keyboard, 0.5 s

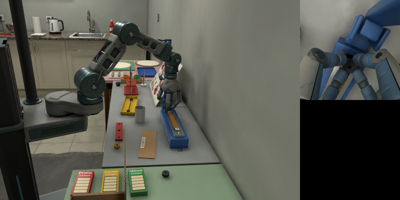R 123 522 1176, 0 100 0, 97 0 -25, 22, tips 0 -21 156, 20 0 157, 0 21 157, -21 0 157. Base. Camera 608, 1 39 92, 100 -3 0

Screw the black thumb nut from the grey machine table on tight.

> r2 q36 z6 thumb 0 -10 4 index 17 0 8 middle 0 17 8 ring -19 0 8
